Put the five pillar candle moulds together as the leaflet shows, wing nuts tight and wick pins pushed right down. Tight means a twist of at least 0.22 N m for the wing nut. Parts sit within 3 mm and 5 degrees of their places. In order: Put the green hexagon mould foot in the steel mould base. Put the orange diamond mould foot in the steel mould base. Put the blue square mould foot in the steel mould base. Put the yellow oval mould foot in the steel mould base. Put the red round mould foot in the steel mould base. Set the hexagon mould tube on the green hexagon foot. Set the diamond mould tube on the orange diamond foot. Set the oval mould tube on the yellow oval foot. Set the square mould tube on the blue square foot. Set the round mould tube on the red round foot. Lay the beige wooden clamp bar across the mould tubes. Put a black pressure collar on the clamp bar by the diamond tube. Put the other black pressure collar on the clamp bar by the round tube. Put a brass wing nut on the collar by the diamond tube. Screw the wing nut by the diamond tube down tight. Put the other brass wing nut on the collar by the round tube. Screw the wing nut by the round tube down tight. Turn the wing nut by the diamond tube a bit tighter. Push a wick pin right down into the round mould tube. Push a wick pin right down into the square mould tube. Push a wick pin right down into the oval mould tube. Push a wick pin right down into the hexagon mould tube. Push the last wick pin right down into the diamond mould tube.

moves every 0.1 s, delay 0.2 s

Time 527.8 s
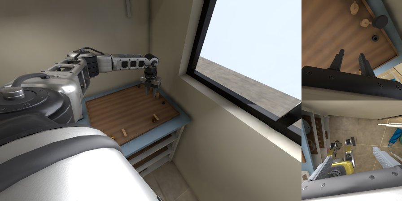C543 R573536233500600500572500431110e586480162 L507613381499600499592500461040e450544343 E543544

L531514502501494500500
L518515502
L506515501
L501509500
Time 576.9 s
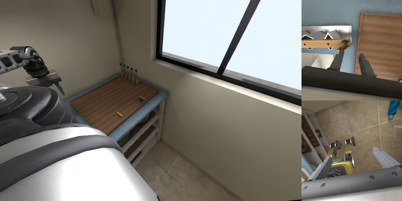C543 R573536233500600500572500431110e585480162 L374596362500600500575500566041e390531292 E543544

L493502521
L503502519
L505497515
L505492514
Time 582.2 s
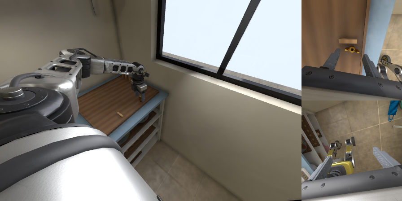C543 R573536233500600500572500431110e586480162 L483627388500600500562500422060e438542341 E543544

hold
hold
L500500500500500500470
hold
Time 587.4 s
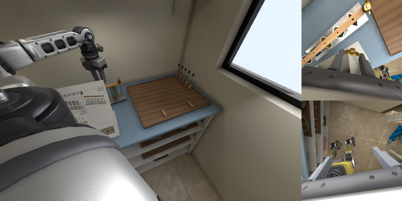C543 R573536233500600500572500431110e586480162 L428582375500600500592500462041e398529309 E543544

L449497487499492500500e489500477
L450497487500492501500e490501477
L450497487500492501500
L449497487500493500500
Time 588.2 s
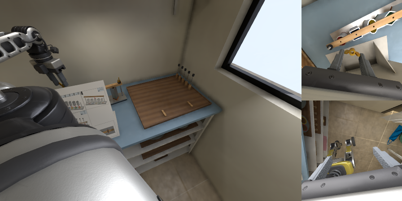C543 R573537233500600500572500431110e586480162 L384580364500600500599500484041e390529292 E543544

L464502491500495500500
L475506494
L488511497500499501500
L496513499
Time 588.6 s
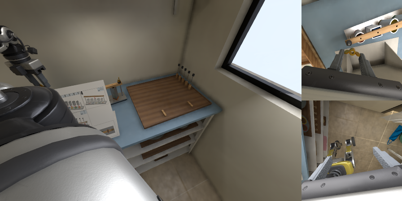C543 R573536233500600500572500431110e586480162 L367580360500600499600500490041e390529292 E543544

L499509500
hold
hold
hold
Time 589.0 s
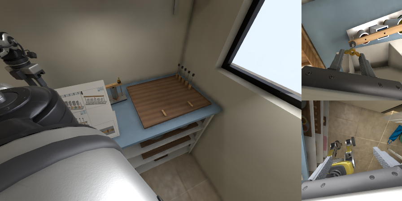C543 R573536233500600500572500431110e586480162 L366584360500600500600500491041e390530292 E543544

hold
L501509500
L502518500
L502520500
L502517500
L501513500
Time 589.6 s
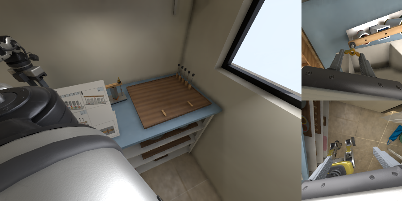C543 R573536233500600500572500431110e586480162 L367589360500600499600500491041e390531292 E543544

L501510500e500506500
L500508500e500506500
L500507500
L500504500
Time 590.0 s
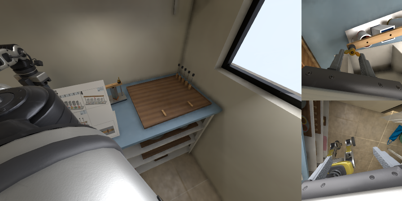C543 R573536233500600500572500431110e585480162 L367594359500600499600500491041e390532292 E543544

hold
hold
L500501501500522500500
L499501501500544500500
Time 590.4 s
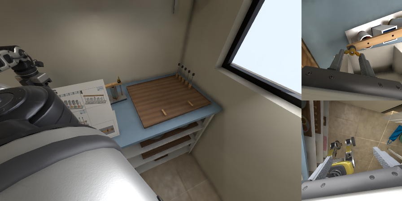C543 R573535233500600500572500431110e585480162 L367595359500600500600500491041e390532292 E543544

L498501501500551499500e501502501
L499501502500548499500
L500501501500531500500
L500501501500511500511
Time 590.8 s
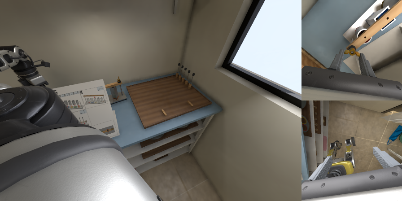C543 R573536233500600500572500431110e585480162 L366595360500600500577500436041e390533292 E543544

hold
hold
L500500500500500500500
hold
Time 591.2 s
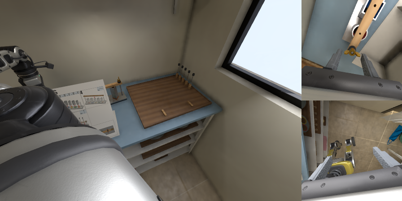C543 R573536233500600500572500431110e585480162 L366595360500600500564500423052e390533292 E543544

L502498501
L505496504
L511497509
L514499513500500500490
L508500514
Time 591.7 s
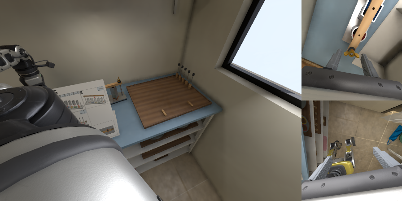C543 R573536233500600500572500431110e585480162 L369594362500600500564500423052e391532294 E543544

L499500514
L492501512
L490500509500499500500
L494500497500496500500e500504498
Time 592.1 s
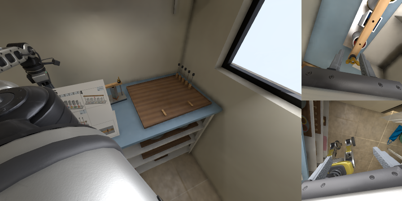C543 R573536233500600500572500431110e585480162 L369594368500600500564500423042e393532300 E543544

L497500485500494500500
L491500479500492500500
L485500481500492500500
L479500486500492500500
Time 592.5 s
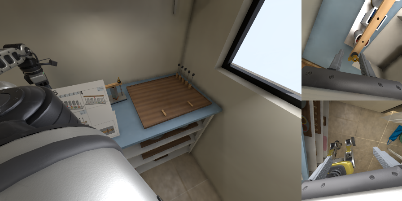C543 R573536233500600500572500431110e586480162 L367595364500600500570500429041e392533296 E543544

L478500494500492500500
L484501506500492500500
L490501515500492500500
L499501520500492501500
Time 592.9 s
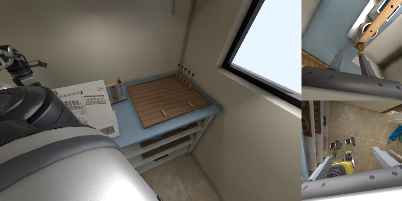C543 R573536233500600500572500431110e586480162 L359595361501600500578500438043e392533298 E543544

L508500521500492501500
L516500516500492500500
L520500508500492500500
L517500495500492500500e491502482
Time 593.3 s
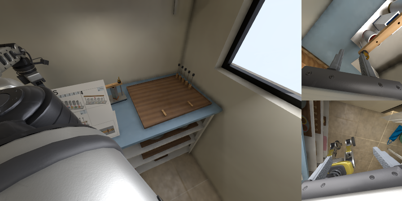C543 R573536233500600500572500431110e586480162 L361595369500600500585500448041e396533306 E543544

L512500485501491500500
L505500479500491499500
L496500476500492499500
L487500478500492500500
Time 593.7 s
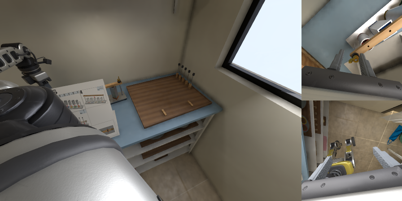C543 R573535233500600500572500431110e585480162 L366594364500600500591500459041e392533297 E543544

L481500484499492500500
L481500497500492499500
L485501509500492500500
L491501517500492501500
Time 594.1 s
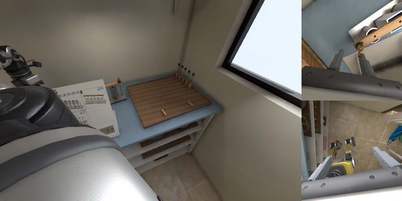C543 R573535233500600500572500431110e585480162 L359594358500600500595500470043e390532294 E543544

L499500521500492500500
L507500520500492500500
L514501517501492501500
L518501505501492500500
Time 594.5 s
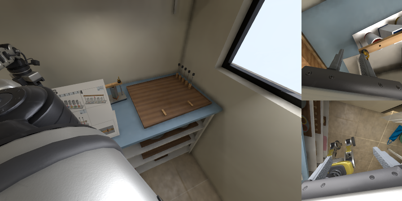C543 R573535233500600500572500431110e585480162 L358594365500600499598500482041e395533304 E543544

L517500493501491500500e491502478
L514500484500492500500
L507500477500492499500
L497500475500492499500
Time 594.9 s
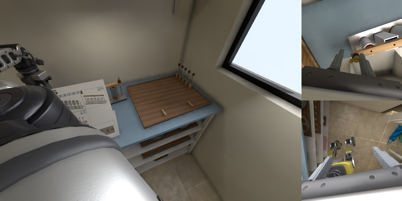C543 R573536233500600500572500431110e586480162 L364595363499600500600501495041e392533296 E543544

L489500478499492499500
L484500488499492500500
L483500500500492500500
L484500510500492500500
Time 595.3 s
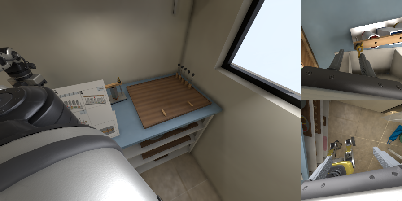C543 R573536233500600500572500431110e585480162 L361595356500600500600500507043e389533290 E543544

L489501518500492500500
L498501521500492501500
L504501521501491502500
L513501513500491501500
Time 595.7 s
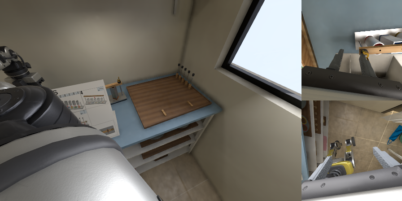C543 R573536233500600500572500431110e585480162 L357595361500600500598500519041e392533299 E543544

L518500502500492500500e496502490
L520500492501492500500e491502478
L517499483501492500500e489500472
L508499476500492499500
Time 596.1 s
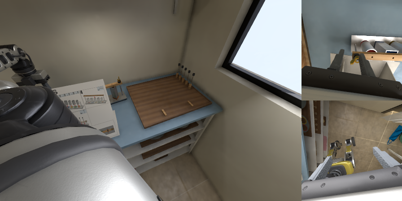C543 R573535233500600500572500431110e585479162 L363595362499600500595501531041e391532296 E543544

L500500475500492499500
L491500482499492499500
L485501492499492500500
L481501502500492500500
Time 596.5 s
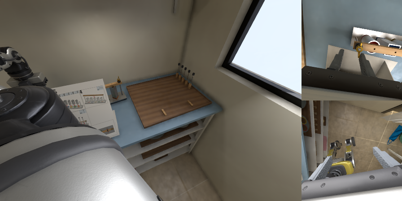C543 R573535233500600500572500431110e585479162 L364594354500600500591500542043e388532286 E543544

L482501510500492500500
L489500517500492500500
L495500521500491501500
L506501518500491501500
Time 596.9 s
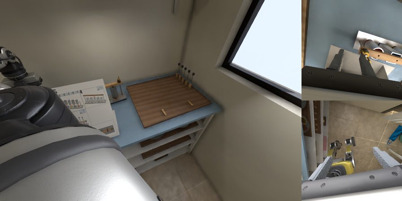C543 R573535233500600500572500431110e585480162 L358594357500600500585500553041e390532294 E543544

L516501510500492501500
L521500501501492500500e496502487
L522500492501492499500
L519500483501492499500
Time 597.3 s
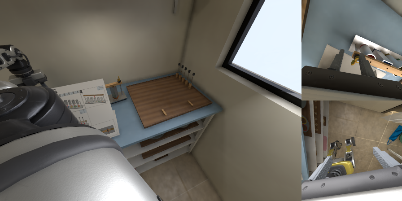C543 R573535233500600500572500431110e585480162 L362595361499600500577501564041e391532295 E543544

L512500480500493500500
L505500498499496499500
L500501518
L499502518
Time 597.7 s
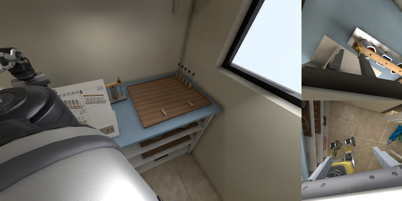C543 R573535233500600500572500431110e585480162 L367595357500600500570500571042e389532288 E543544

hold
L500499500
hold
hold
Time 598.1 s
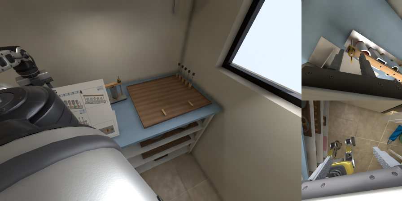C543 R573535233500600500572500431110e585480162 L367595361500600500570500571042e390532293 E543544

hold
hold
L500500501
hold
hold
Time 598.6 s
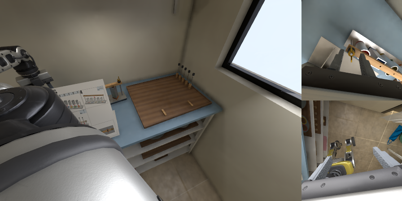C543 R573535233500600500572500431110e585480162 L367595361500600500570500571042e390532293 E543544

hold
L499505499
L498509499
L499507499
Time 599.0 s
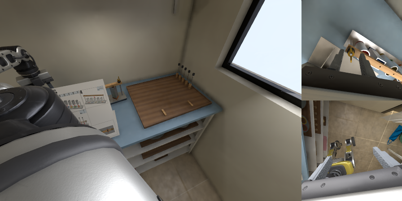C543 R573535233500600500572500431110e585480162 L367596361500600500571500571042e390532293 E543544

hold
hold
L499500500500500500466
hold
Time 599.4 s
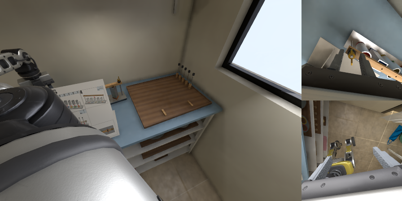C543 R573535233500600500572500431110e585480162 L367598361500600500571500571042e390533294 E543544

L500500500
hold
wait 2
L500500500500512500500
L500500500500524500500e500504500
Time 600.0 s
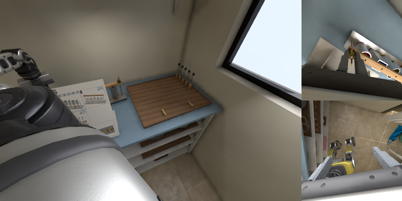C543 R573535233500600500572500431110e585480162 L367598361500600500571500571016e391533294 E543544

L500500500500528500500
L500500499500528500500
L500500499500527500500
L500500499500525500500
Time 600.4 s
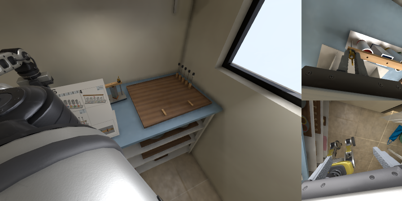C543 R573535233500600500572500431110e585479162 L367598361500600500590500544016e390533293 E543544

L500500500500524500500
L499500500500525500500
L499500500500525500500e501503498
L499500500500525500500
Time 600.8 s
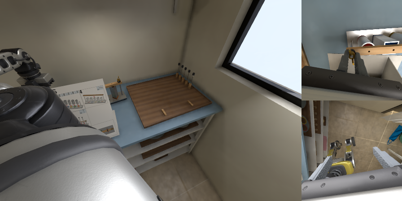C543 R573535233500600500572500431110e585479162 L367598361500600500600500508017e390533294 E543544

L499500500500525500500
L499500500500524501500
L499500500500519501500
L499500500500514500500
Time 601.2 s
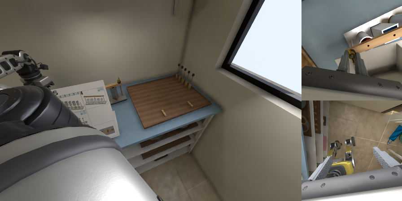C543 R573536233500600500572500431110e586480162 L367599361500600500596500473017e390535294 E543544

L499500500500511500500
L499500500500510500500
L499500500500511500500
L499500500500511501500
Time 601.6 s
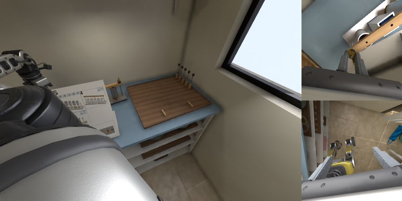C543 R573536233500600500572500431110e586480162 L367599361500600500590500457017e390534294 E543544

L499500500500511501500
L499500500500511500500
L499500500500511500500e500504499
L500500500500499500500
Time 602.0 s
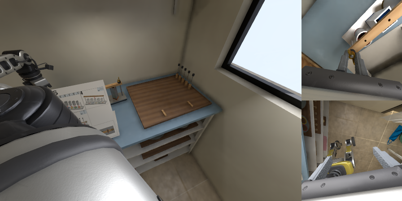C543 R573536233500600500572500431110e586480162 L367599361500600500585500447017e390534294 E543544

hold
hold
hold
hold
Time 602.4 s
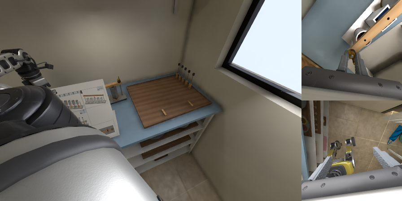C543 R573535233500600500572500431110e585480162 L367598361500600500585500447017e390534293 E543544

L500500500500503500500
L500500500500505500500
L500500500500507500500
L500500500500508500500
hold
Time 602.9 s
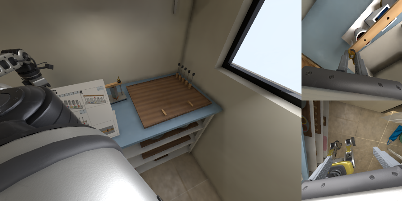C543 R573535233500600500572500431110e585480162 L367598361500600500583500445017e390534293 E543544

hold
hold
hold
hold
L500500500500504500523
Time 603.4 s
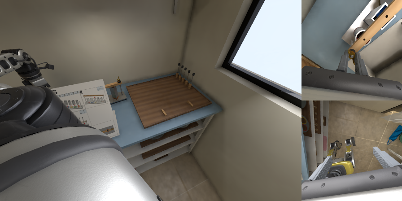C543 R573535233500600500572500431110e585480162 L367598361500600500581500442017e390534294 E543544

hold
L500500500500503500500
hold
L500494500
L500483500
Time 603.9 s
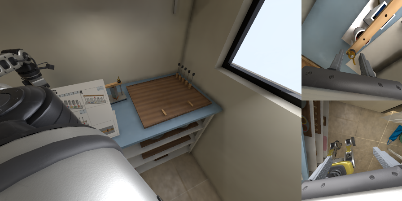C543 R573535233500600500572500431110e585480162 L367598361500600500580500440040e391534293 E543544

L503474501500497500512
L508470504500491500500
L515475508500486500500
L521485512500483500500
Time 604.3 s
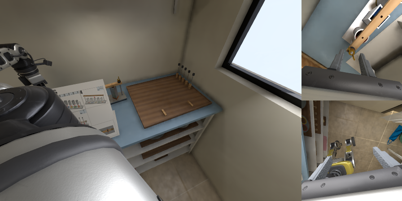C543 R573535233500600500572500431110e585480162 L368590361500600500582500442053e390530293 E543544

L525494513500482500500
L526499513500482500500
L525500513500482500500
L523500513500482500500
